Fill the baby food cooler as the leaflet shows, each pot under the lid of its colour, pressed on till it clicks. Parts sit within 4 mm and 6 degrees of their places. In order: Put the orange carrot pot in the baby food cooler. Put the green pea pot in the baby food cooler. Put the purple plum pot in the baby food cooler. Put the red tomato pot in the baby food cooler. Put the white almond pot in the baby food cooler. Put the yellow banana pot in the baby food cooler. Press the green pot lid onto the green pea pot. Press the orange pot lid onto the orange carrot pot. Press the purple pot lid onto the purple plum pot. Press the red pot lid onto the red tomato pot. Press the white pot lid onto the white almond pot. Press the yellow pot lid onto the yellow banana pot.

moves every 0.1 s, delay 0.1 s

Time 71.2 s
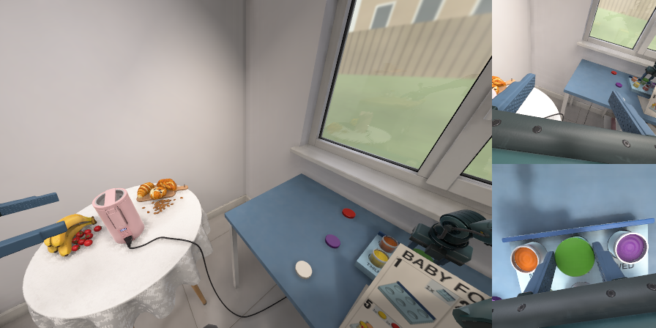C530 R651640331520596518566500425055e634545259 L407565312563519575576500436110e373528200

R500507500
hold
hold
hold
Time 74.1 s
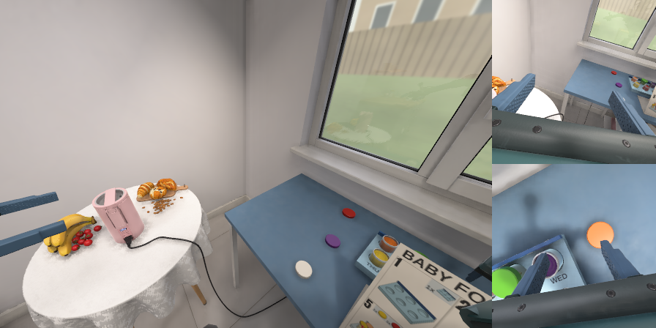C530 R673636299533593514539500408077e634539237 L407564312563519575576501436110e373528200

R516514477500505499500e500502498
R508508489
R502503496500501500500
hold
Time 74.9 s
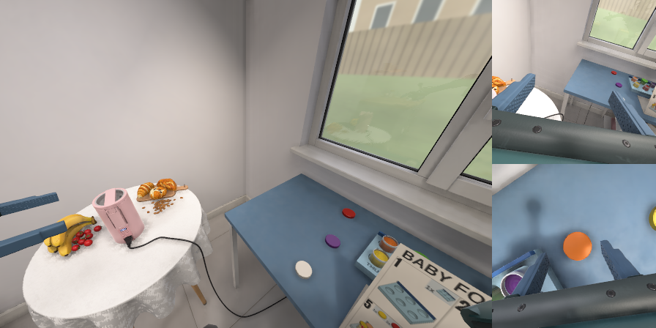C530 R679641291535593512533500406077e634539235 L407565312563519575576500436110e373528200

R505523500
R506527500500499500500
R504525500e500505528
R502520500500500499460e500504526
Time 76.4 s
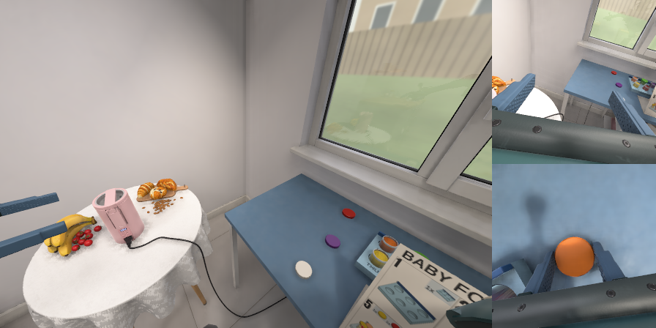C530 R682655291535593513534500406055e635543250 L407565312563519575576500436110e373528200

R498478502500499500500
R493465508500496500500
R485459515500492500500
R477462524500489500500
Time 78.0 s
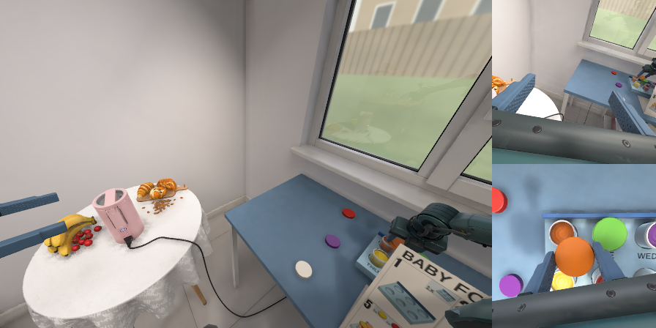C530 R635633338524593528576500435055e634544258 L407565312563519575577500436110e373528200

hold
R500500500
hold
R501501501
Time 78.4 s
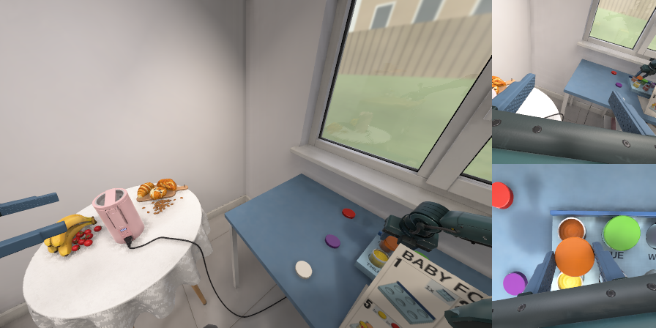C530 R633634340523593529577500437055e633545261 L407565312563519575576500436110e373528200

R505502506
R509503511
R512504515
R513505515
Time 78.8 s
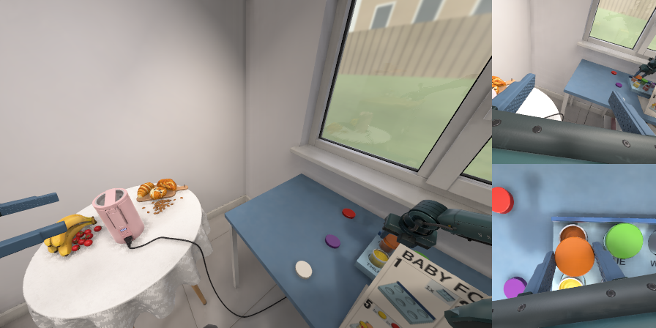C530 R636635343523593529577500437055e633546263 L407565312563519575576500436110e373528200

R509507512
R505509507
R502510502
R501510500
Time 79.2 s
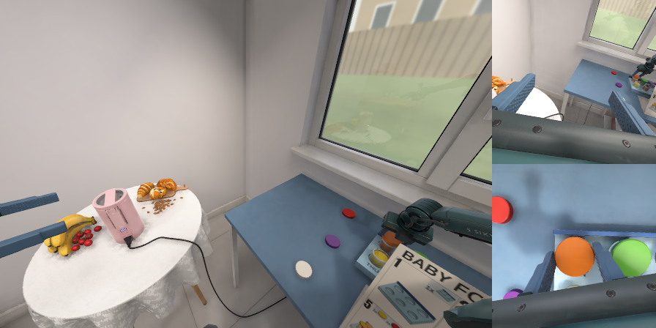C530 R639639348523593529577500437055e632549267 L407565312563519575576500436110e373528200

R500509500
R500507500
hold
hold
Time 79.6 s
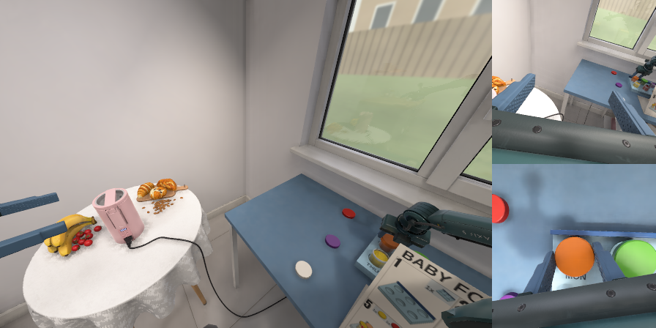C530 R639642348523593529577500437055e631550269 L407565312563519575576500436110e373528200

R501502500
hold
R501503500
R501506501
R502510501
R502513501
R502516501
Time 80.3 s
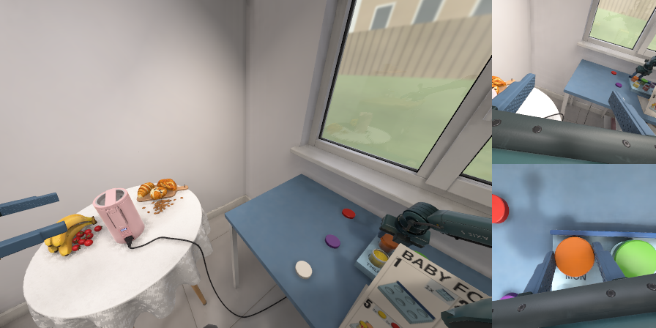C530 R640642348523593529577500437055e631551270 L407565312563519575576500436110e373528200

R502516501
hold
hold
hold
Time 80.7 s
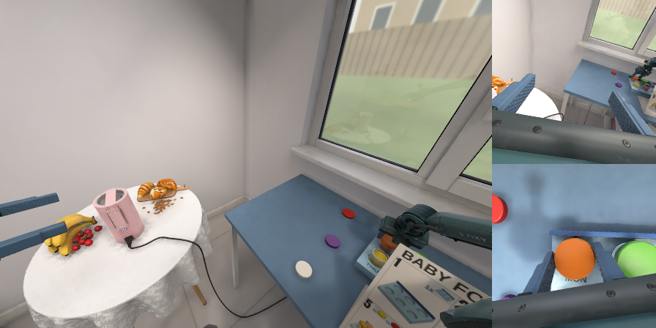C530 R640643349523593530578501437056e631551270 L407565312563519575576500436110e373528200

R501506500
R500502500500500500512
hold
R500500500
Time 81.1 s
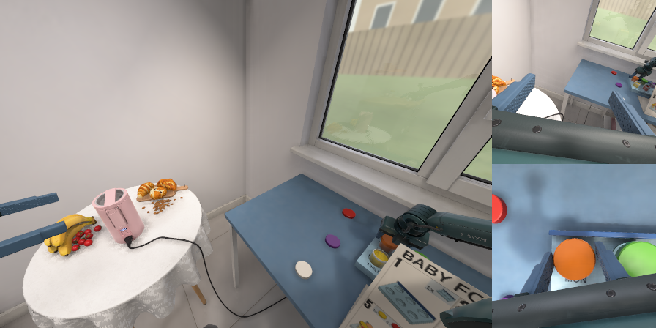C530 R639644348523592530578501437066e631551269 L407565312563519575576500436110e373528200

hold
R500498500
R500491500
R499482499
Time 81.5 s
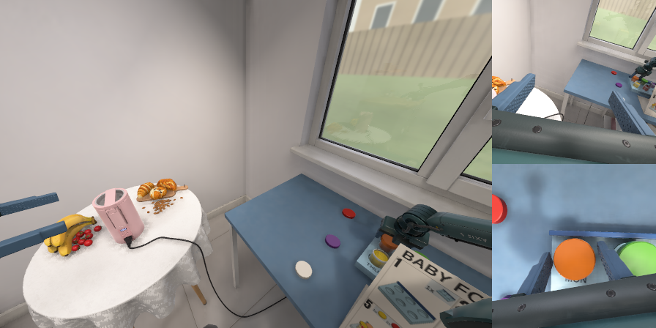C530 R640643348523593530578501437067e631551269 L407565312563519575576500436110e373528200

R497473494499502500500
R494469489498504501510
R491479484498504502500
R490492483498504502500
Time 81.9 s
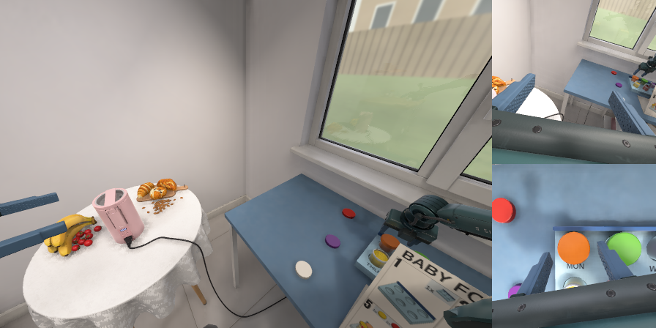C530 R638632345524593528575501434072e633547264 L407565312563519575576500436110e373528200

R494500488
R498501496499501501500
hold
hold
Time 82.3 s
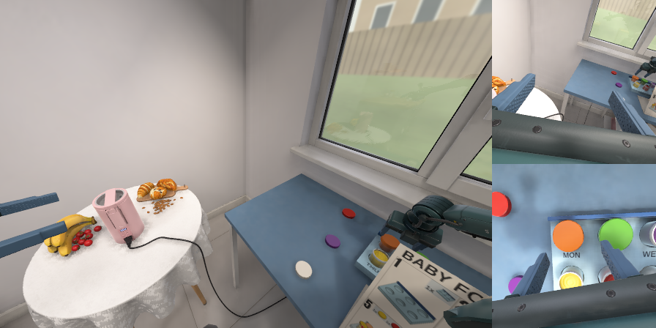C530 R636631341523594525573501432077e633545261 L407565312563519575576500436110e373528200

hold
hold
B502501505
B507503519
B513506537
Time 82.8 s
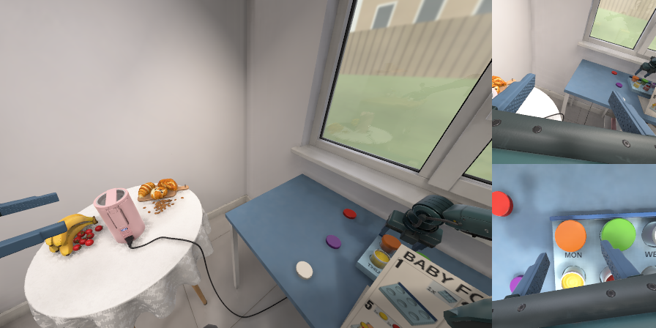C530 R635631341523594525573501432077e633545260 L407565312563519575576501436110e373528200

B518508552
B521509558
B520509556
B515507544
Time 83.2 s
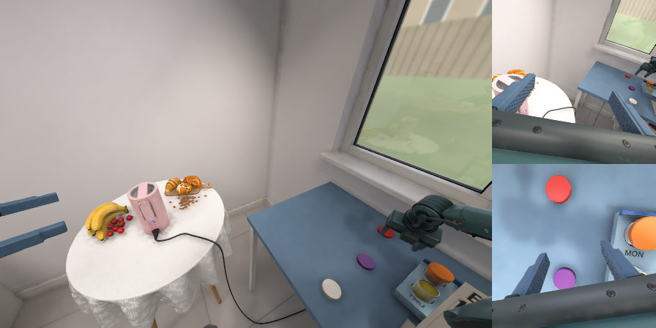C530 R635631341523594525573501432077e635545257 L407565312563519575577500436110e373528201

B509504527
hold
hold
hold
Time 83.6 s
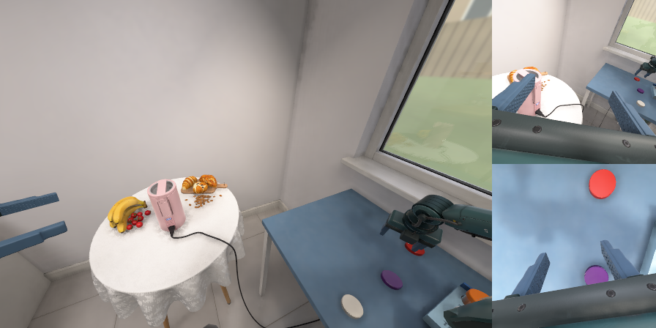C530 R636631341523594525573500432077e633545261 L407565312563519575576500436110e373528200

hold
hold
hold
hold
R494504489499502501500
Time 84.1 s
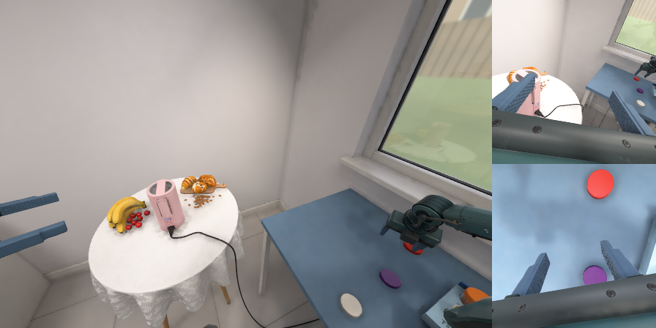C530 R636631341523594525573501432077e633545261 L407565312563519575576500436110e373528200

R487510477498505502500
R481517465497509503500
R478521459496510503500
R479518463496509503500
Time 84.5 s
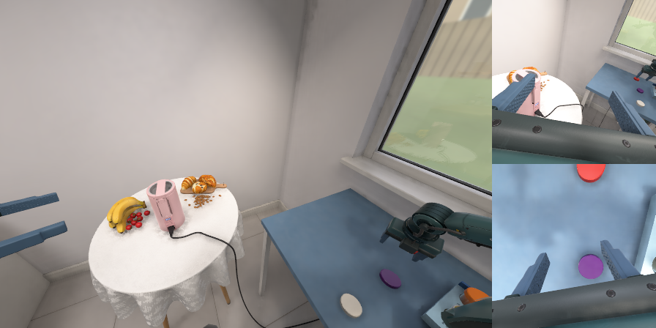C530 R631635332522595521568501427077e634544258 L407565312563519575576500436110e373528200

R484511471497507502500
R491505484
R497502494
hold
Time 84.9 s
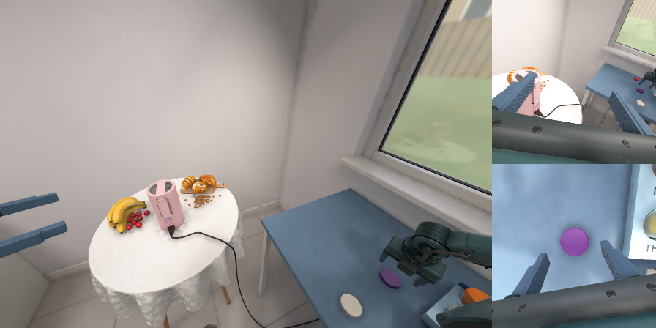C530 R624641320521596516560500420077e634542256 L407565312563519575576500436110e373528200

hold
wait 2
R501500500
hold
hold
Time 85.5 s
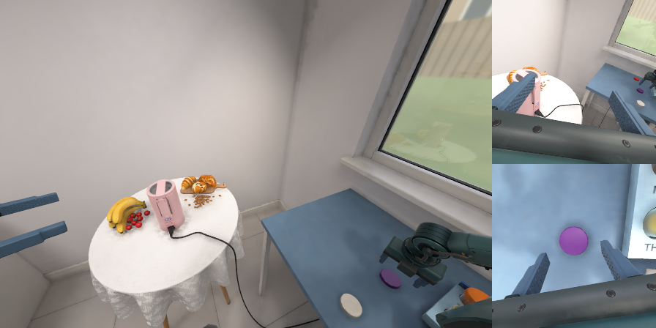C530 R624641320521597515560500420077e634542256 L407565312563519575576500436110e373528200

hold
R502507502
R504516504
R505524505
R505528506501501501500
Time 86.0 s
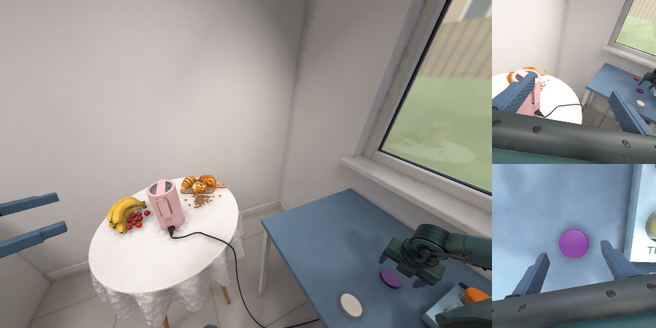C530 R625644321521597515560500420077e634544258 L407565312563519575576500436110e373528200

R504526504
R502521501500500500460
R500512501500499500460
R500506500500500500460
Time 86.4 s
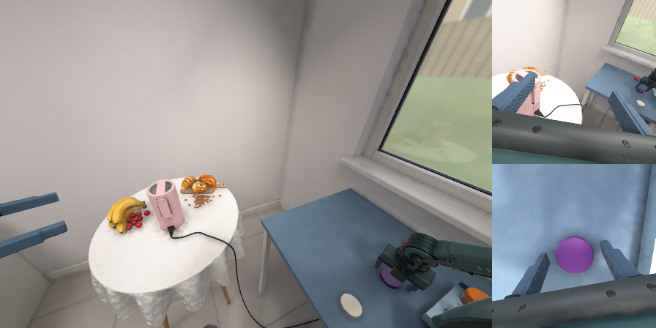C530 R627655322520597516560500420077e633549263 L407565312563519575576500436110e373528200

R500502500500500500460
R500500500500500500460
R500500500500500500490
R500500500500500500490
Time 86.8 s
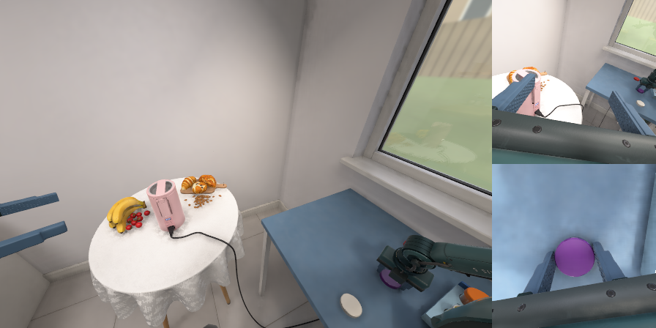C530 R627656322520597516560500420055e632549264 L407565312563519575577500436110e373528200

R500500500500500500490
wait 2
R500490500
R500477500
R503462498500502500500
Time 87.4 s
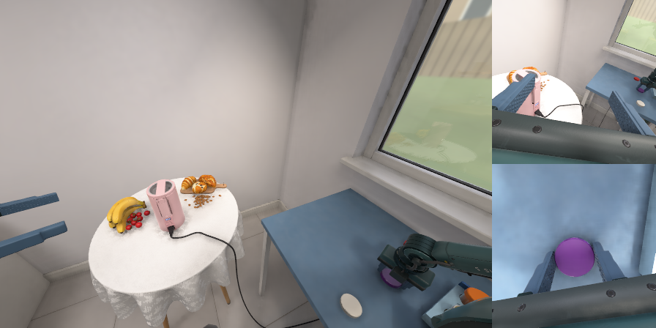C530 R627653322520597516560500420055e633549263 L407565312563519575576500436110e373528200

R506452494500504500500
R511448488500505500500
R515450481500506500500e502479461
R522456475500507500500e499480458
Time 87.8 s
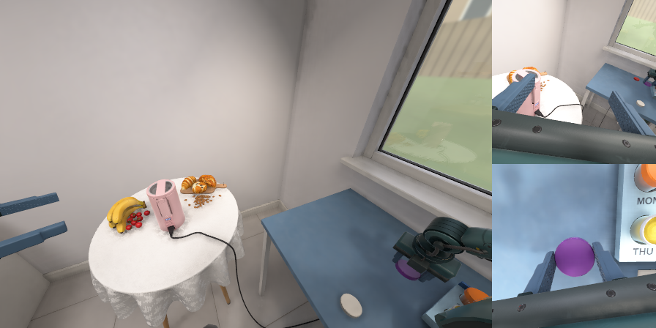C530 R630633319522597515555500417055e635540252 L407565312563519575576500436110e373528200

R527464469499509500500e497481457
R531472463499509500500
R533479461500510500500
R536488458500510500500
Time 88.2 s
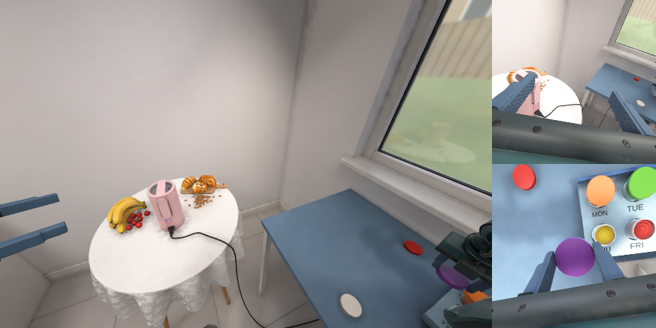C530 R642619305523597512544500410055e633532234 L407565312563519575576500436110e373528200

R537494458500510500500
R538501458500510500500e490492475
R537506458500510500500e491496478
R536512458499509500500e493499482
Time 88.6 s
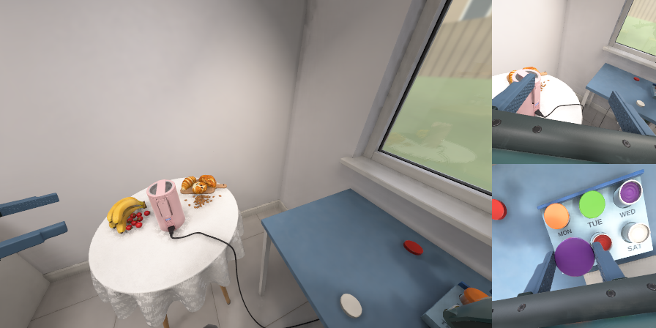C530 R657617286524597508530500405055e629525221 L407565312563519575577500436110e373528200

R535517460499509500500
R533525462500509499500
R530530465500508499500
R522529474500506500500
